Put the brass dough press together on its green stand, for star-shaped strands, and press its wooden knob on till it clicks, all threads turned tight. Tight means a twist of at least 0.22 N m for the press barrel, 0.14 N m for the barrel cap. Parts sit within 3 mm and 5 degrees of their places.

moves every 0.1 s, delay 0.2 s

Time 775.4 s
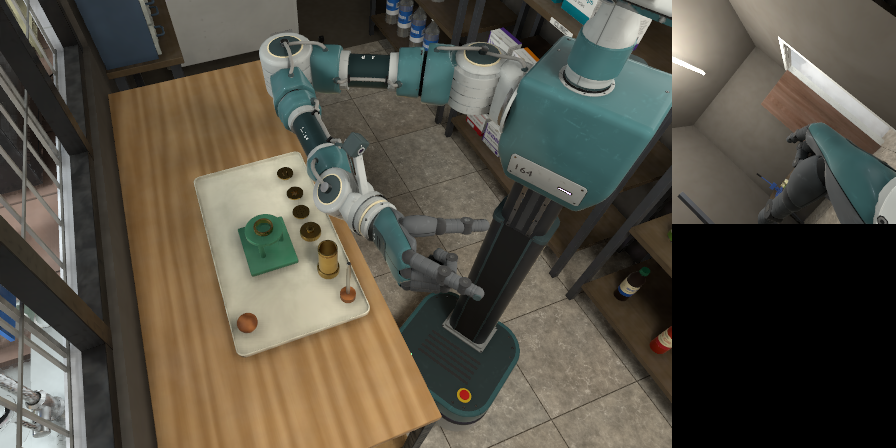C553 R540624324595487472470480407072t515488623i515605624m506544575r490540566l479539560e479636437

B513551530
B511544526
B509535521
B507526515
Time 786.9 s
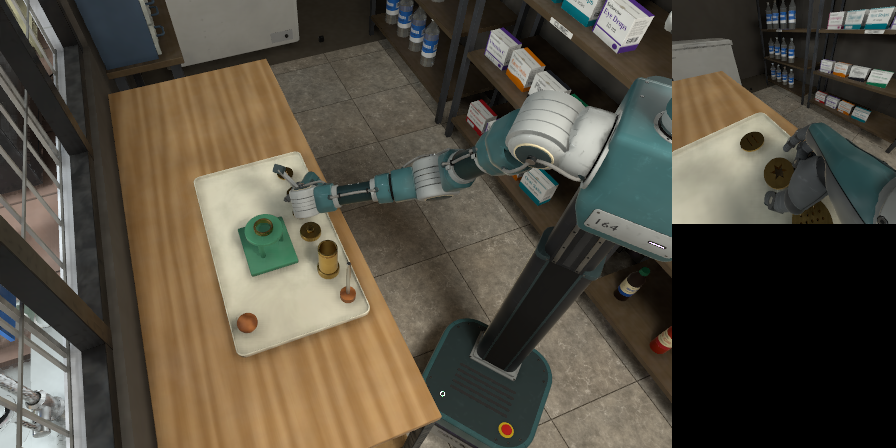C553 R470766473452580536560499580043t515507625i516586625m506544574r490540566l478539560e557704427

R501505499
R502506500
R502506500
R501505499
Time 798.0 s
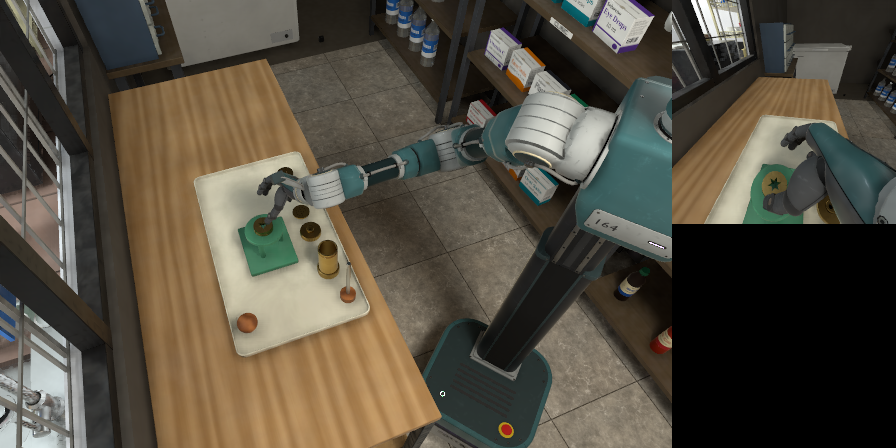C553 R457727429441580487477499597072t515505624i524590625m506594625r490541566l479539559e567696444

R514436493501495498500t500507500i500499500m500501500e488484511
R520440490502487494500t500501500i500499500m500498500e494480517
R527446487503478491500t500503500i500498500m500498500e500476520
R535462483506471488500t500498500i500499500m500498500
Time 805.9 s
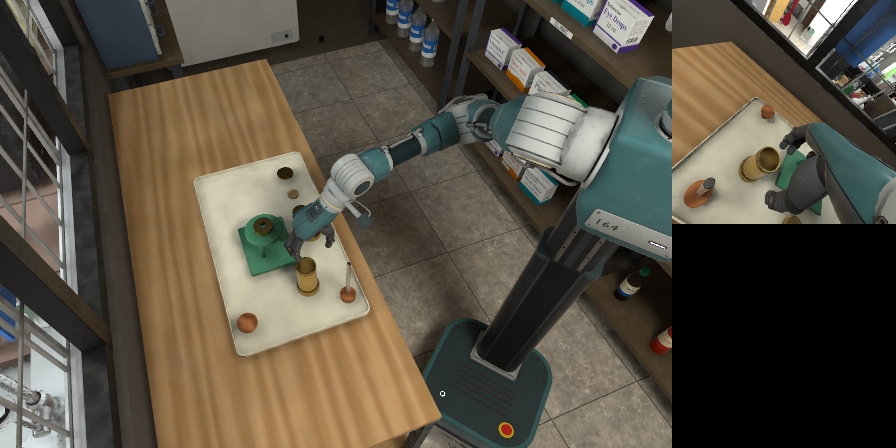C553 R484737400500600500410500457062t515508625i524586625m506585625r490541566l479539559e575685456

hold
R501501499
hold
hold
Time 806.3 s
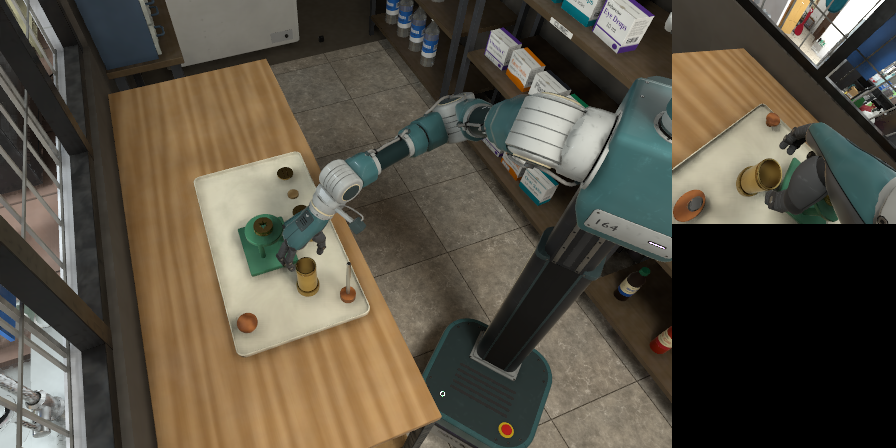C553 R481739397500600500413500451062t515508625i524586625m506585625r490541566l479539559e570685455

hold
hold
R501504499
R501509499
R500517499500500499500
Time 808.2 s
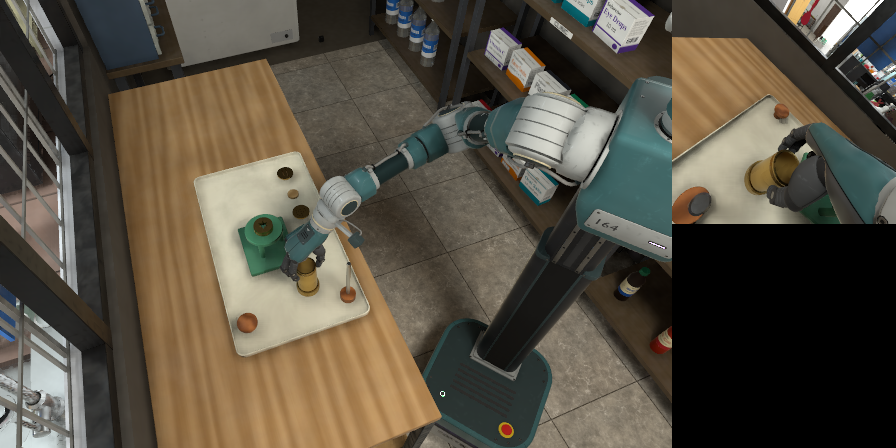C553 R481752397500600500413500451046t515516625i524576626m506576626r490541566l479539559e571689452

Rt501521496i499491498m500489497r500500497l500500498
Rt502529493i498486497m500485496l501500497
Rr500500497l501501497
Rt502529492i498484496m499484495r500500497l501501497
hold
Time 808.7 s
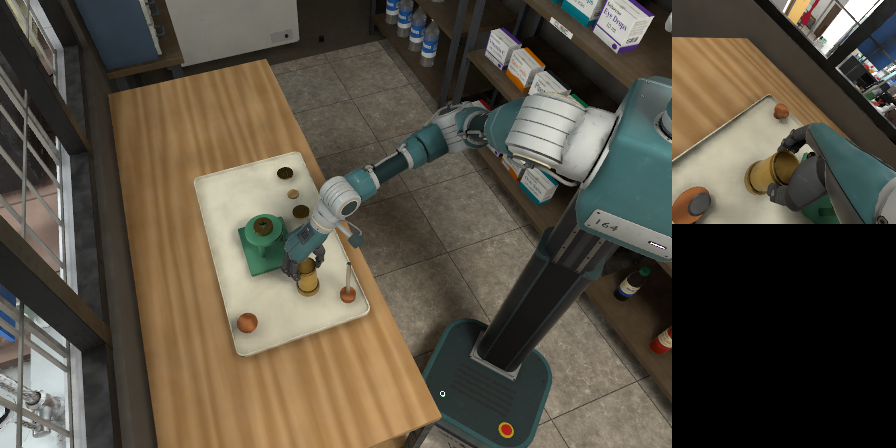C553 R481752397500600500413500451043t516518624i524575625m506575625r490541564l479539558e571689452

Rr500500497l500500498
hold
Rr500501497l500500498
R501498499
R501496499t501529492r500501498l500501498
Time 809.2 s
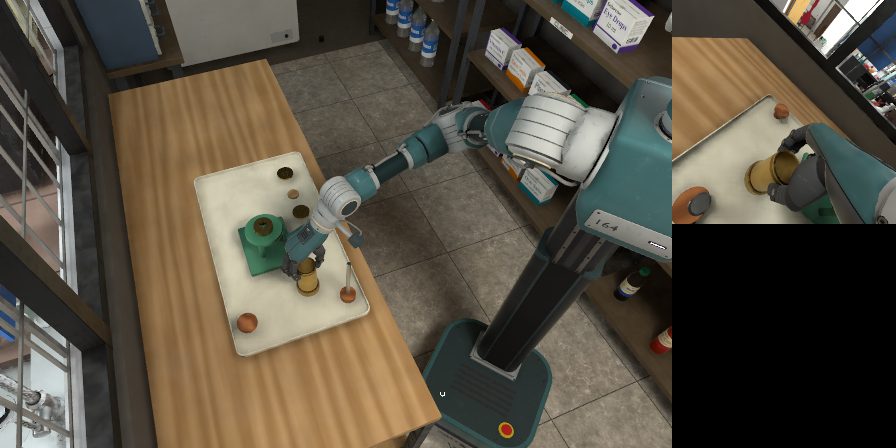C553 R481752397500600500413500451042t516518624i524574625m506575625r490541560l479540554e571689452

R500491500
R500483500
R498470501500496501500i499485497r500501499l500501499
R494459505500492500500
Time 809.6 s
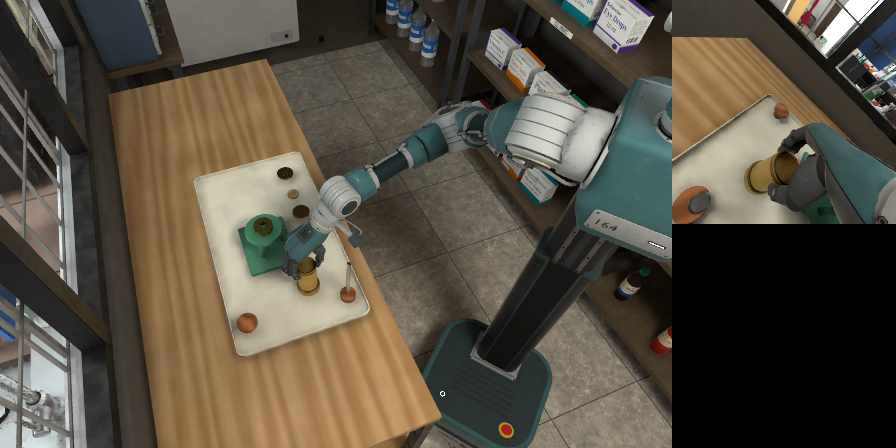C553 R481751398501600500413501451042t515518624i524574625m506575625r490542557l478541552e571689452

R485451514500485500500e480472515
R476448522500480500500e479484505
R468451529500475500500e471487500
R464458533500473500500e461482497
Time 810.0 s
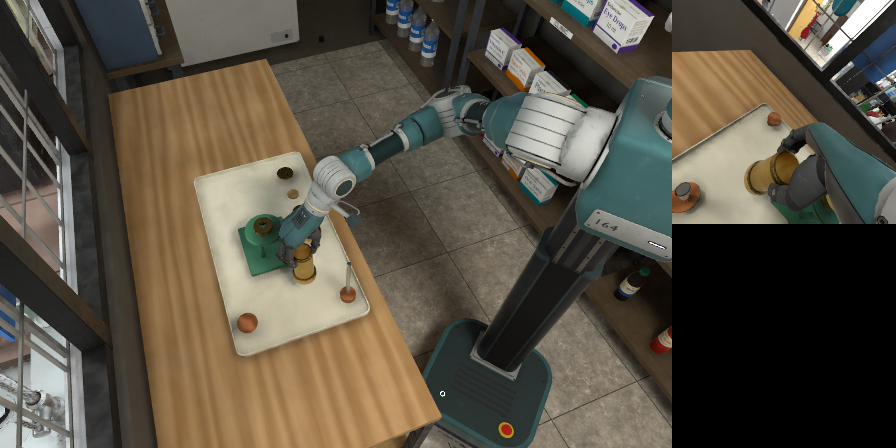C553 R478737400501600500418501442042t515518624i524574625m506575625r490542556l478542551e567680458

R461469536500475500500
R461478535500480500500
R467491530500486500500
R474501523500492500500
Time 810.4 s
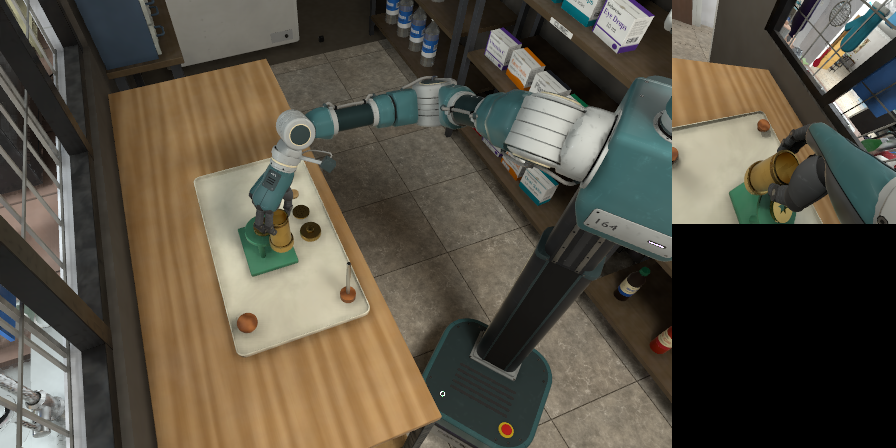C553 R464721414500600500443500418042t515518624i524574625m506575625r490542556l478542551e554674457

R486508514
R494508506
R500505501
R501502500
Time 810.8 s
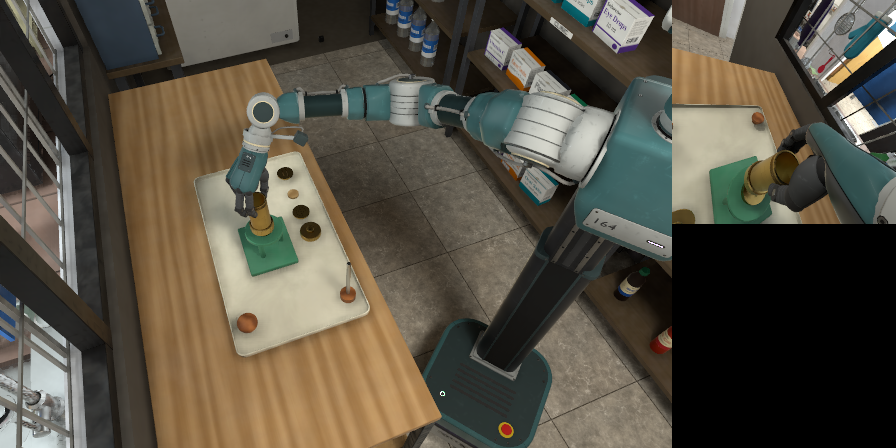C553 R452720424501600500455500411042t514518624i524574625m506575625r490542556l478542551e542670452

hold
hold
hold
R502498499
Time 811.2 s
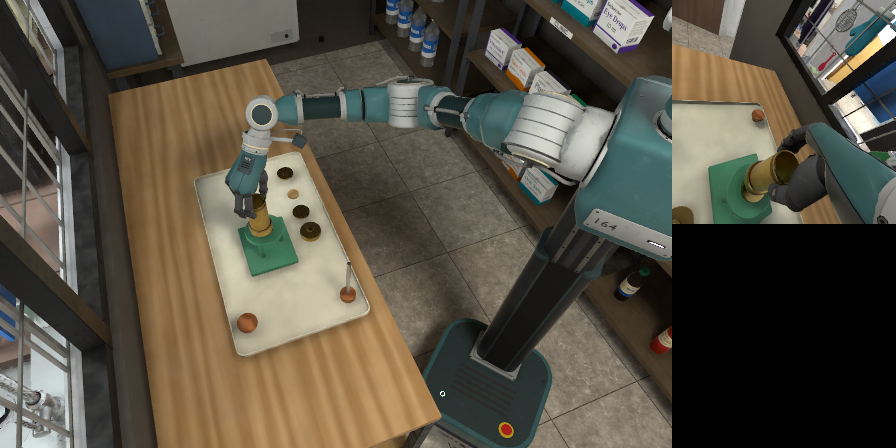C553 R452723424501600500454500411042t514518624i524574625m506575625r490542556l478542551e541671452

hold
hold
hold
hold
hold
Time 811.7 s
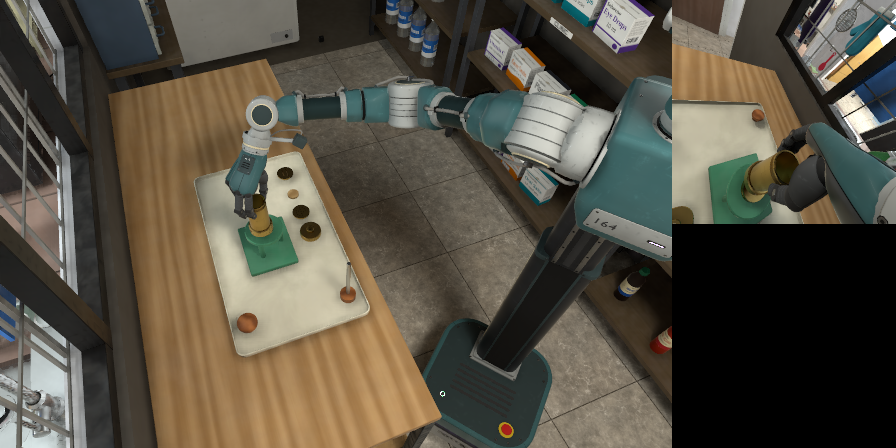C553 R452723424501600500454500411042t514518624i524574625m506575625r490542556l478542551e542671452

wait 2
R502498500
R502498501t503529492
R503499502
R502499503
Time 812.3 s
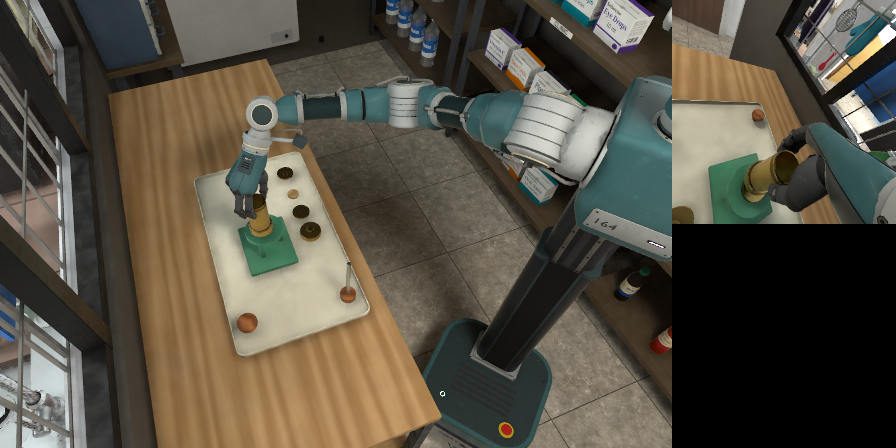C553 R452723424501600500454500411042t514518624i524574625m506575625r490542556l478542551e542671452

R502500504
R502499504
R502500504
R502500504
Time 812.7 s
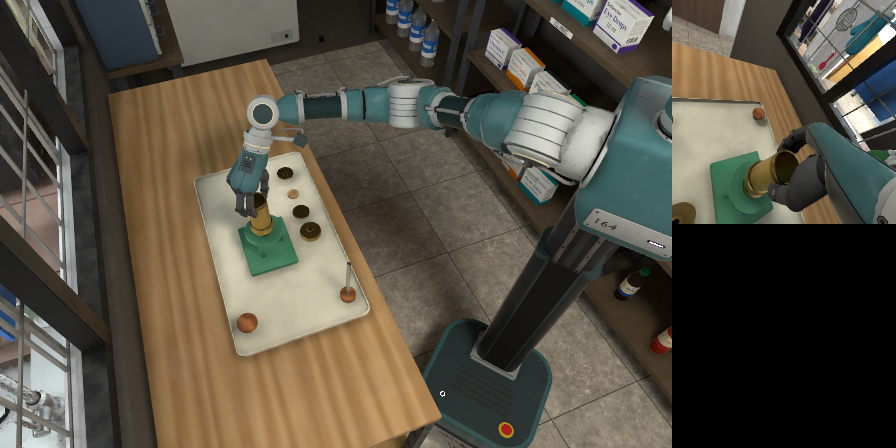C553 R452723426501600500454500411042t515518624i524574625m506575625r490542556l478542551e542671452

R502500503
R502501501
R502503500
R501504499
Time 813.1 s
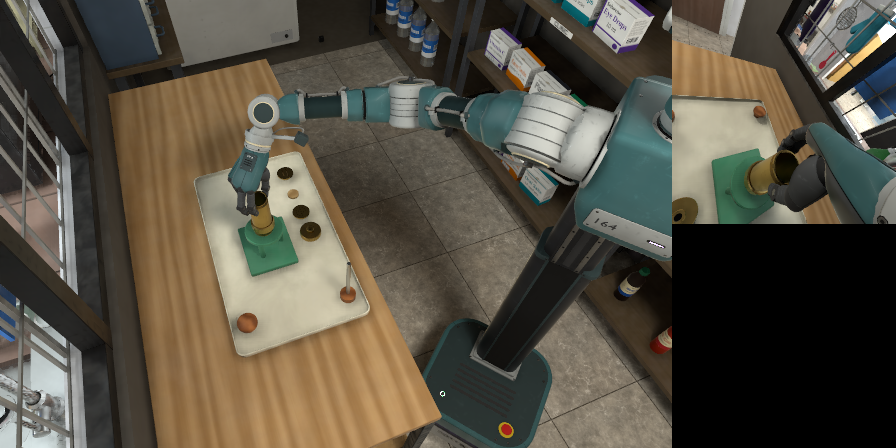C553 R452724428501600500454500411042t515518624i524574625m506575625r490542556l478542551e542671452

R501504499
R501504499
R502504499
R502504499
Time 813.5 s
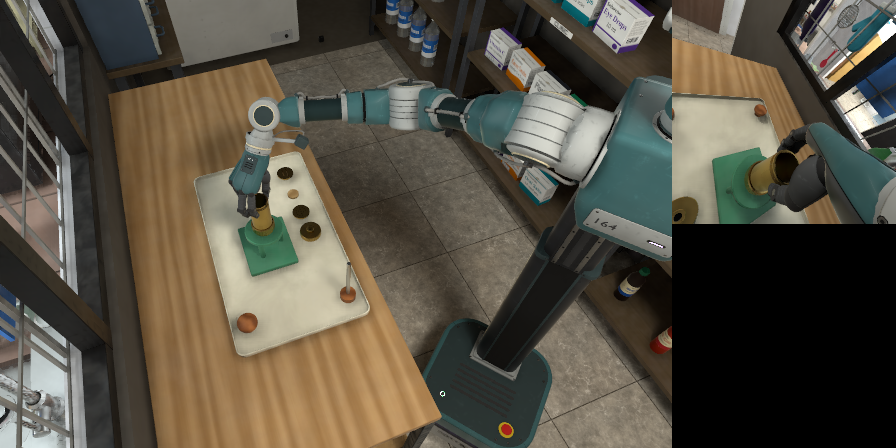C553 R452726428501600500454500411042t515518624i524574625m506575625r490542556l478542551e542672452

R502504499
R501498499
hold
hold
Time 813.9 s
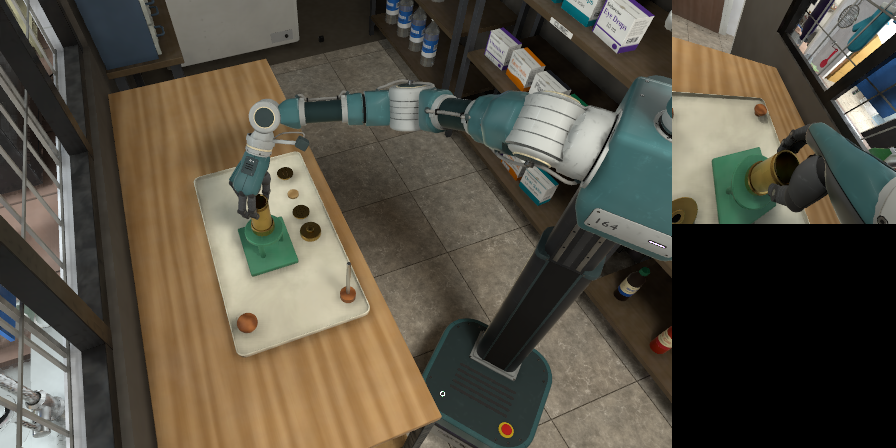C553 R452727428500600500454500411042t515518624i524574625m506575625r490542556l478542551e542673451

R502498499
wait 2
R502498499500501500500
R502498499500510501500
R502498499500521501500t504529492i497485496m500485496
R502499500500535500500
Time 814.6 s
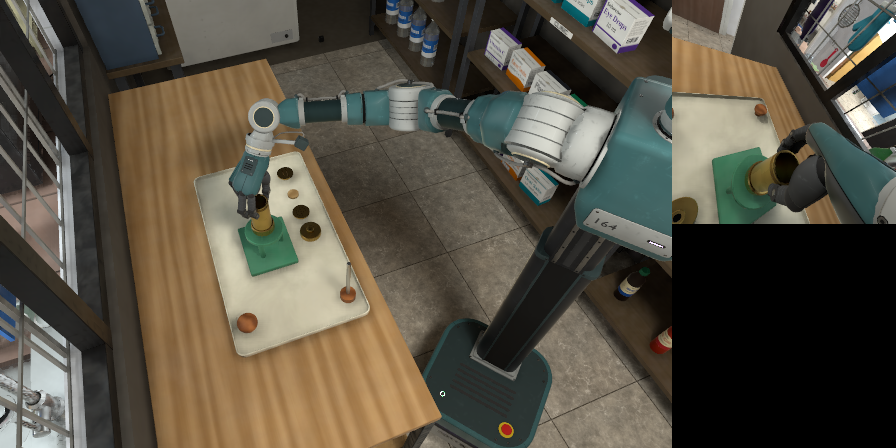C553 R452727428501600500454500411042t515518624i524574625m506575625r490542556l478542551e542673451

R501499500500545500500
R501499500500550500500
R502498500500551501500
R502498500500551500500
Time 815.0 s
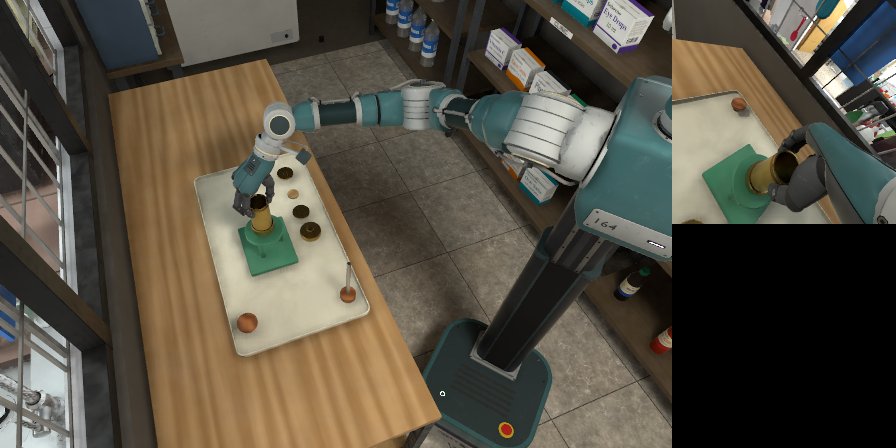C553 R452727428501600500421501438042t515518624i523574625m506575625r490542556l478542551e551675455

R501498500500551500500
R501498500500551500500t502527493i499483496m500483495
R502498500500551500500
R502498500500552500500
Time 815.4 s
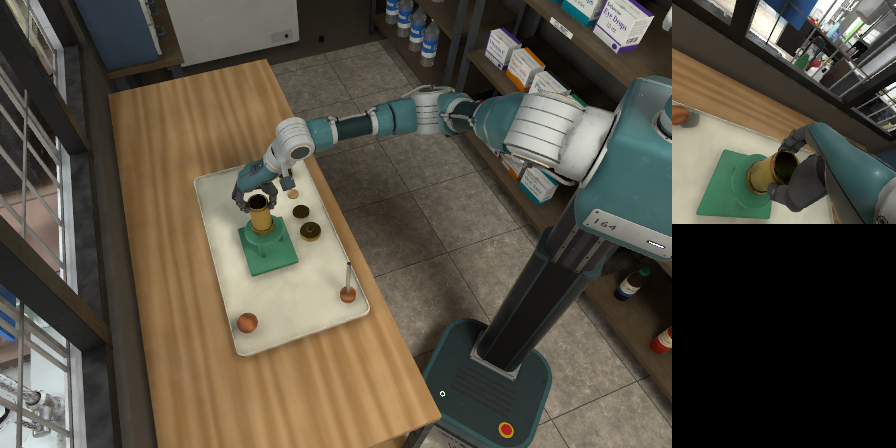C553 R452727428500600500400500494042t516519624i523575625m506575626r490542556l478542551e556680454

R502498500500552500500
R502498500501551499500
R502498500500551499500
R502499500500551499500t500528493
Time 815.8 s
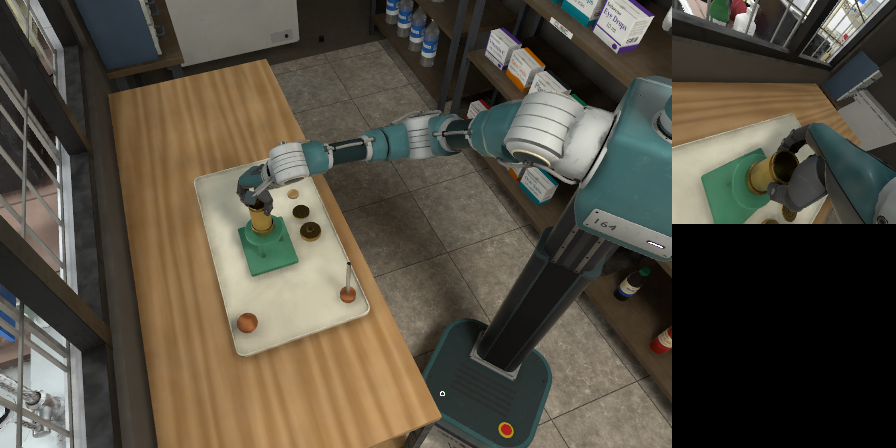C553 R452728428499600499420500560042t516518624i524575625m506575626r490542556l478542551e549689443

R502498500500551499500
R502498499500551498500
R503498499500542499500
R503498499500524499500
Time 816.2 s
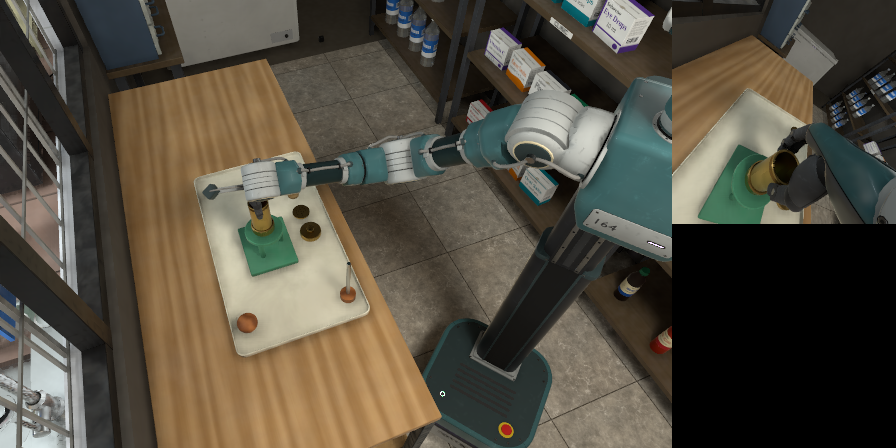C553 R452728428499600500486500599042t516518624i524574625m506575626r490542556l478542551e536692427

hold
hold
Rt502527493i498485497m500485495
R503500499t500513498i499493499m500493498
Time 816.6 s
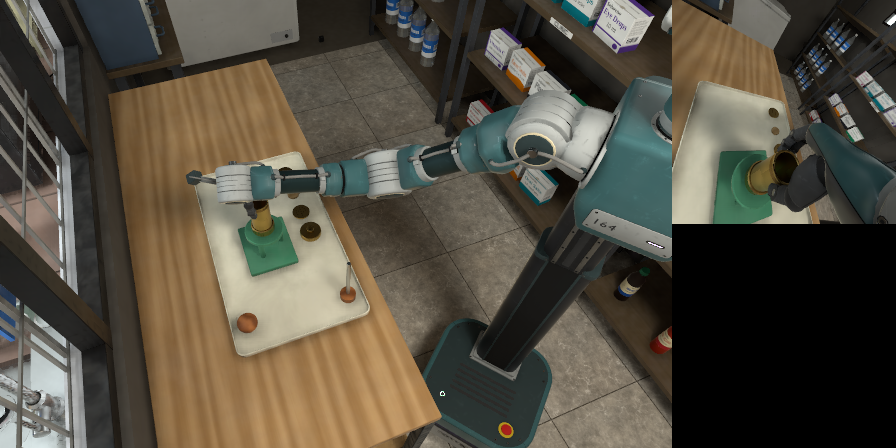C553 R452727428499600500524500597042t515518624i524574625m506575626r490542556l478542551e528691418

Rt499500500i500501500m499500500
R503500499500499500500t500499500m500501500
Rt500498500i500501500m500501500
R503500499499494499500t500498500i500501500m500501500
R502500500499488499500t499497500i500502500m500503500
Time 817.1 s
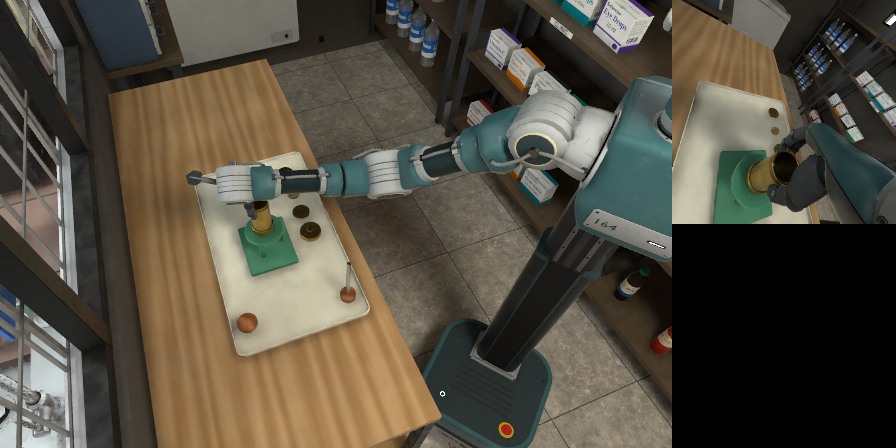C553 R452727428499600500524500597045t515517625i524576625m506576626r490542556l478542551e528691418

R501500500500476500500t500494500i499507500m500507500r500499504l500499501
R501499500500463500500t500495500i499508500l501498505
R502499500500454500500t500497500i499504500m500503500r500497505l500499504
R502498501500451500500i500499500r500499505l501498504
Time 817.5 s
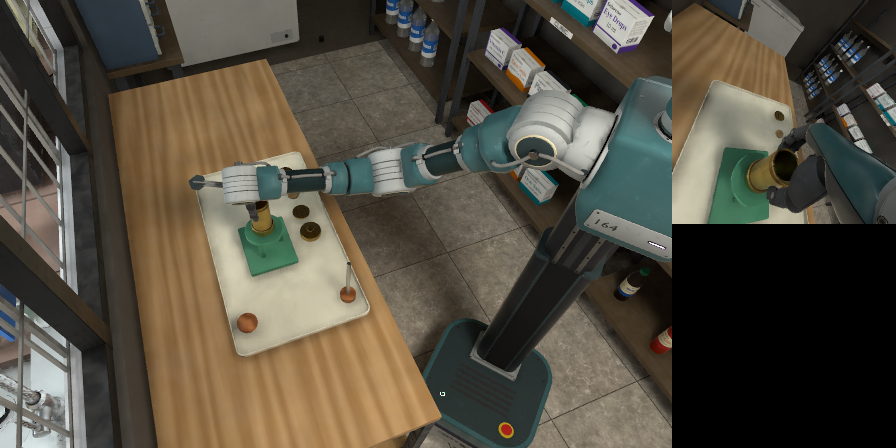C553 R452728428500600500507500600053t515513625i524580625m507581626r490542557l478541551e531692421

R502499501500451501500t500501500i500498500m500499500r500499505l501499504
R501499500500451501500t500501500r500501503l501499504
R501500500500451500500r500500502l500500502
R501499499499450500500l500500501
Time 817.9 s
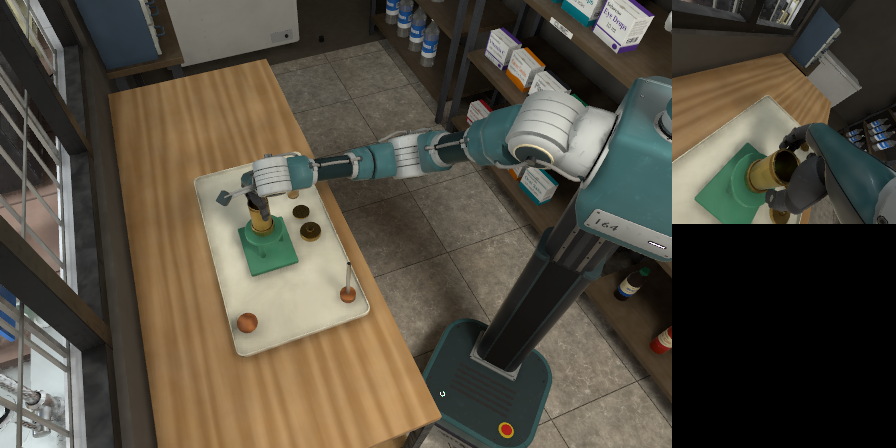C553 R452728428501600500444500583059t515510625i524583625m507584626r490540564l479539557e544692435

R501499499499450500500
R502499499499450501500
R501499500499450501500
R501499500499451501500
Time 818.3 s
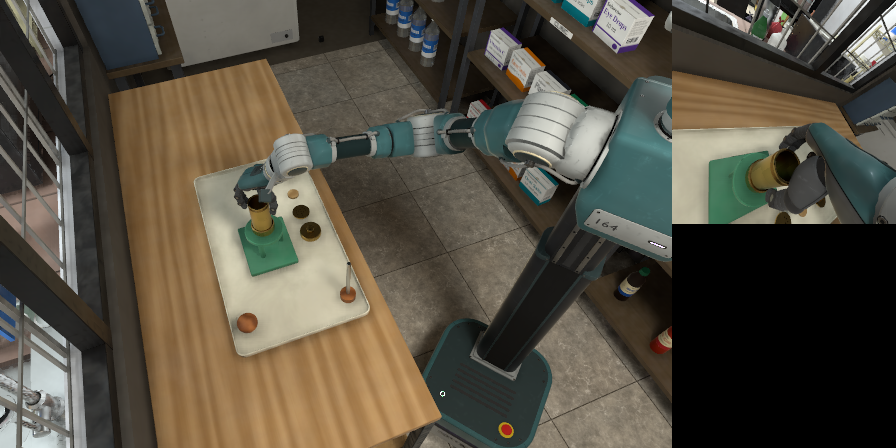C553 R452728427502600500404502528058t515511625i524583625m507583626r490540566l479539559e554687447

R501499500499451501500
R501499499499451500500
R501500499499452500500
R500499498499457501500
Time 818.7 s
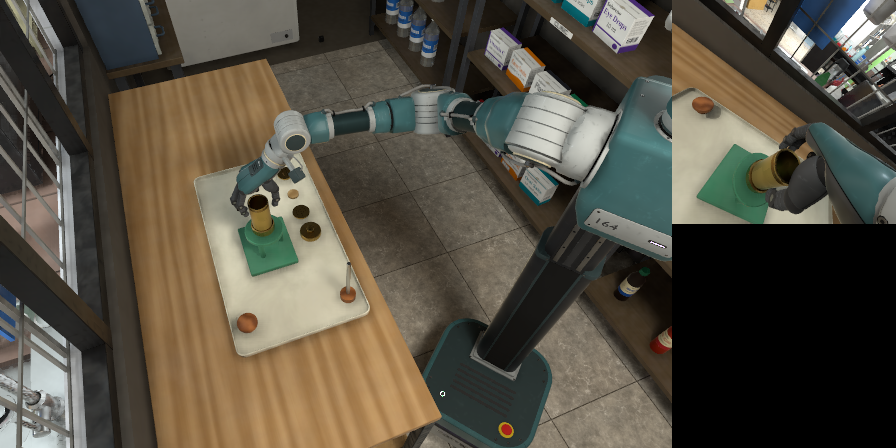C553 R453728428501600501408501461058t515511625i524583625m507583626r490540566l479539559e555678455

R501499499499465501500
R501499499499476500500t500505500i500495500m500494500
R502499499500488500500t500510500i500490500m500489500
Rt500511500i500488500m500487499
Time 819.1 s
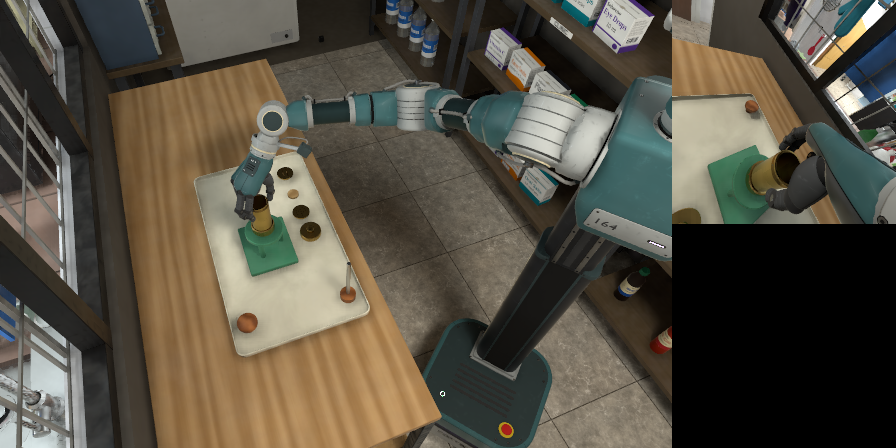C553 R453728428500600500445500416058t515511625i524583625m507583626r490540566l479539559e545674452

Rt500502500i500495500m500494499
Rt500500499m500497499
Rt501510498i499495499m499493498r500500499
Rt502522496i499490498m499488497r500500497l500501498
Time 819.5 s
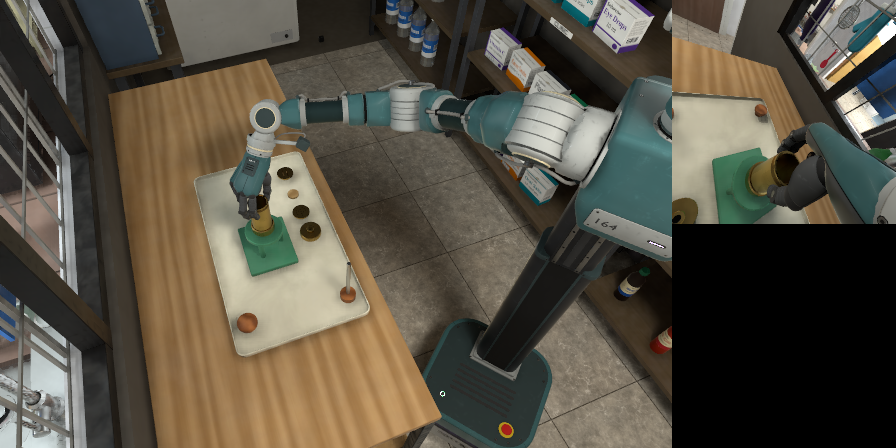C553 R453728427500600500454500411045t515515625i524574626m507576626r490540566l479539559e543673451

Rt502530493i499486497m499484495l501500497
R501499500500505500500r500500497l501501497
R501499500500516500500t502529492i498485496m500483494r500500497l501501498
R501499500500529500500r500500497l500500498
R500499500500540499500t501522496i498489498m500486496r500500497l500500498
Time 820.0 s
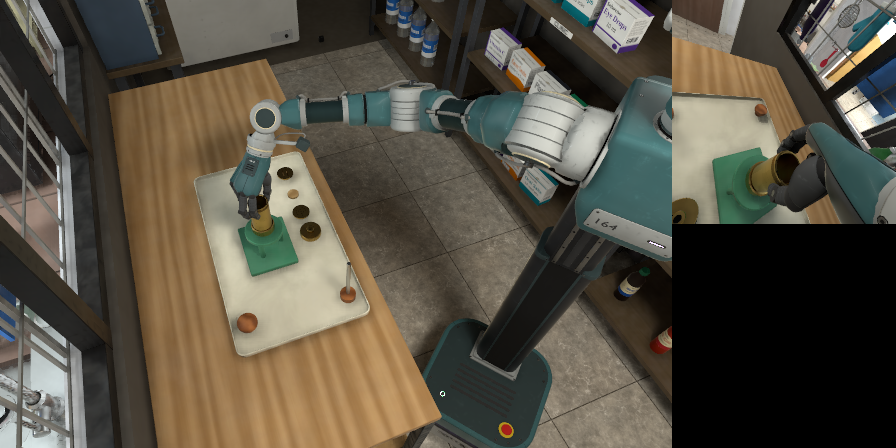C553 R453728428500600500453500412042t515517624i524572625m506575626r490540563l479539556e543673451

R500499500500547499500t502524494i498488497m500484495r500500497l500500498
R501499500501551500500t502527493i498486497m500483495l500501498
R501499500501551501500t502529492i498485496r500501498l500501498
R501499501501551501500
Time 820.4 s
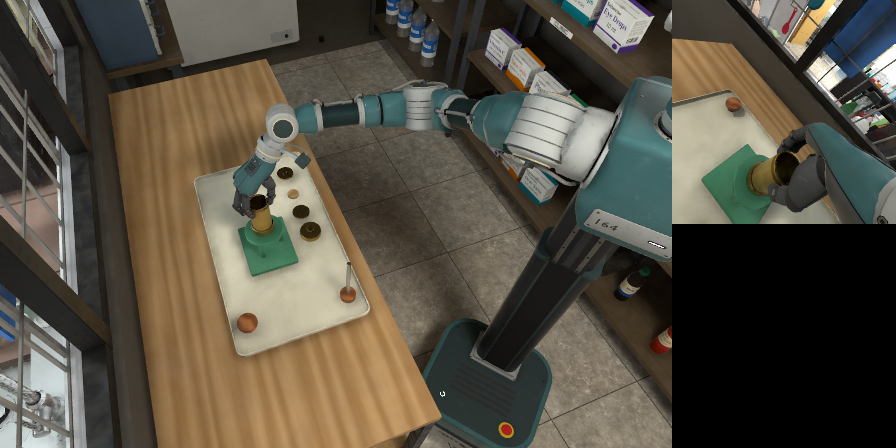C553 R452728427502600500416501445042t515517624i524572625m506575626r491540559l479540554e552675455

R501499501500551500500m499482494l500501499
R501499501500552500500t502528493r499501499l500501499
R501499502500552499500
R502499502501552499500
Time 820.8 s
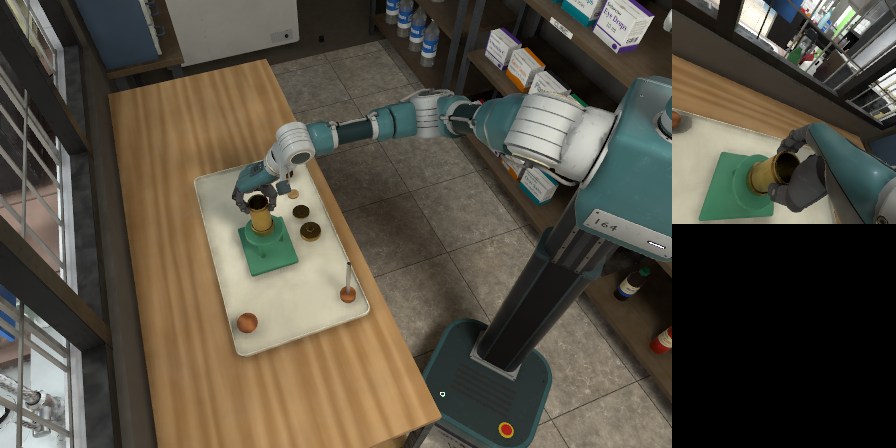C553 R452728427500600499401500511041t515518624i524573625m506576626r491541557l479541552e556681453

R503499502501551499500r500502499
R503499501501551499500
R503499501500551499500
R504499501500551498500
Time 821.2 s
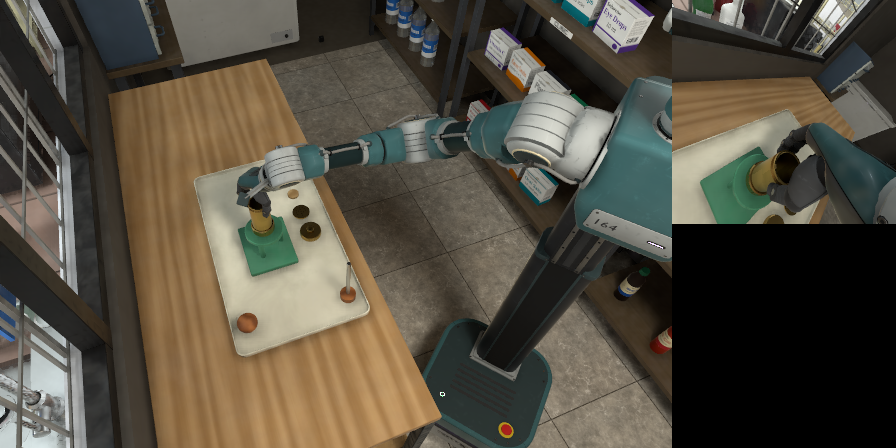C553 R451728427500600499432500573041t516518624i524573625m506575626r490542556l478542551e547690441

R504499501500551498500
R504499500500549498500
R504499499501534499500t499529492
R505499499500515499500
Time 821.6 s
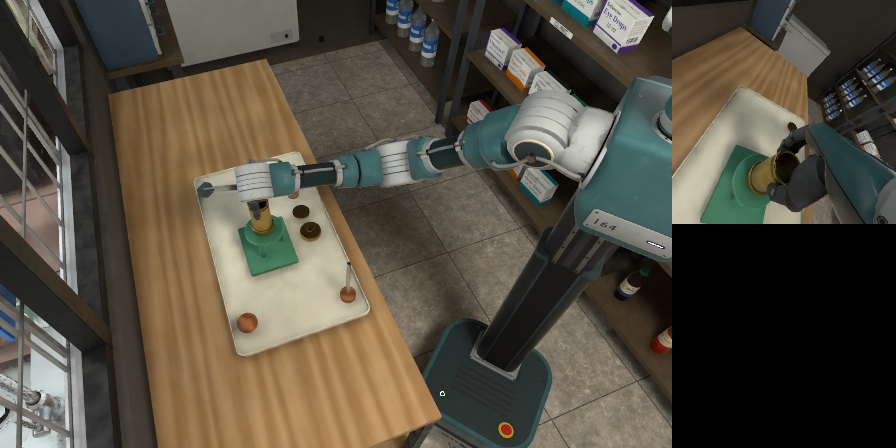C553 R451728428500600499495501600041t517517624i524572625m506575626r490543556l478542551e534692425

hold
hold
R504499499500500499500t498528493i498486497m500484496
Rt499514498i499493499m500492498
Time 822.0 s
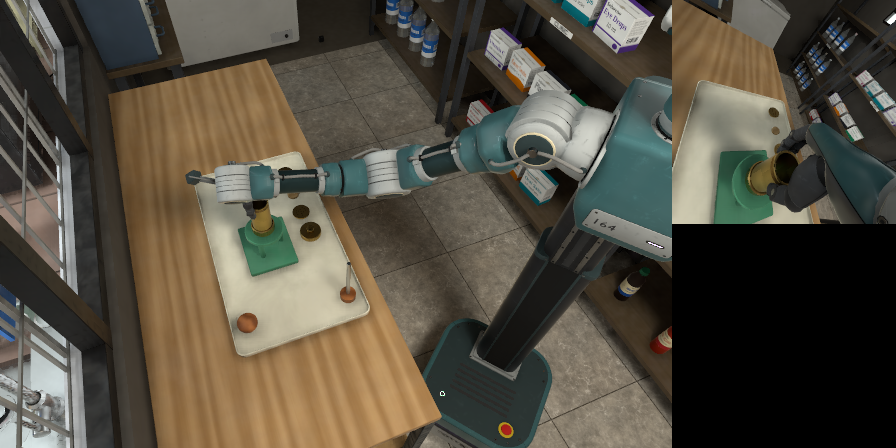C553 R451728428500600500524500597041t517517624i524572625m506575626r490543556l478542551e528690418

Rt500499500i499500500m499500500
R504499499499499499500i500501500m500501500
R503499499499498499500t500499500i500501500m500501500
R502499499500494499500t499498500i500501500m500502500
R501499499500489500500t499497500i500502500m500503500
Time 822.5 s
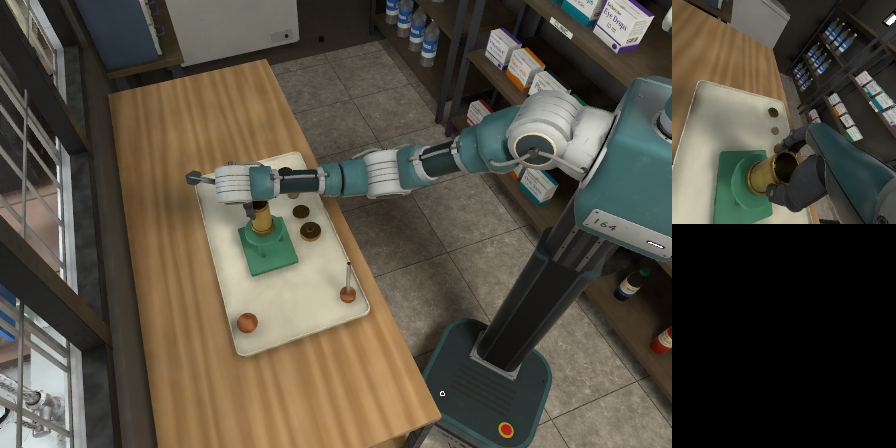C553 R452728428500600500524500597045t517516624i524575626m505576626r490543556l478542551e528690418

R501499500500477500500t499494499i499508499m500508499r500499502l500500502
R501499500499463500500t499496500i499508499m501506499r500498506l500499503
R501499500500453500500i499505500m501503500r500499504l501498506
R502499500500451501500i500501500r500497504l500499504
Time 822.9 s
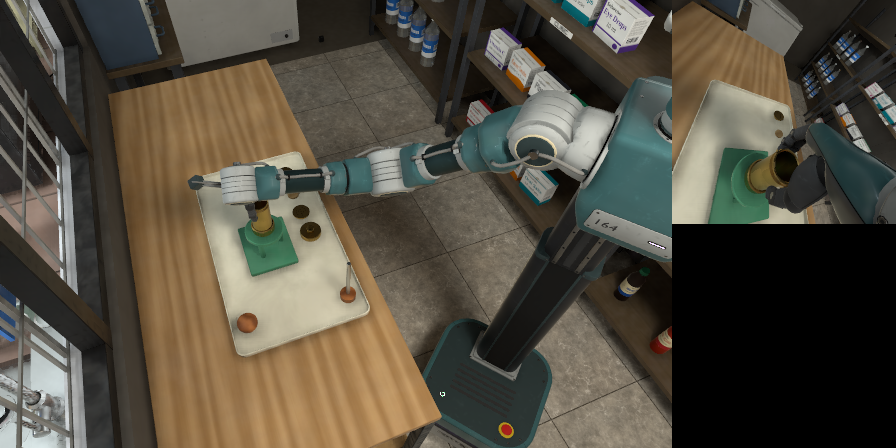C553 R452728428501600500508500600052t516512624i524579625m506580626r490543556l478542551e531691421

R502499500499451501500t499501500i500499500m500499500r500498504l500500503
R502499500499451500500l500500502
R501499500500450500500
R501499499500450500500r500501502
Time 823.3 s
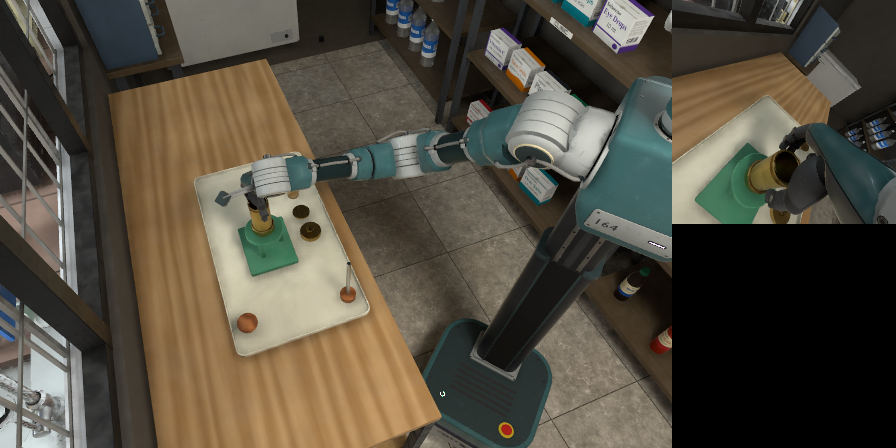C553 R452728428501600500452500588059t516510624i524584625m506584626r490540562l478540557e544692435

R502499499499450501500l500499501
R502499499498450501500
R502499500498450500500
R501499500499451500500l501500501
